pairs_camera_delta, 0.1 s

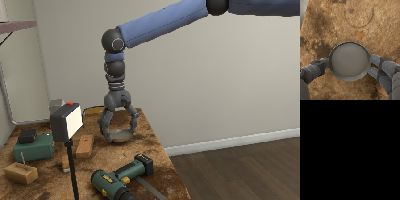R -118 126 1104, 5 95 30, -83 20 -51, 91, tips 0 -59 177, 15 54 178, -15 54 178. Camera 1393, -5 -95 -31

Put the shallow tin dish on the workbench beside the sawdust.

position x=+0 y=+2 z=+0 rotation rx=-0.1 ry=-0.1 rz=+0.0 grip=-14 thumb thumb_x=+0 thumb_y=+13 thumb_z=+0 index index_x=+0 index_y=-11 index_z=+0 middle middle_x=+0 middle_y=-10 middle_z=+0
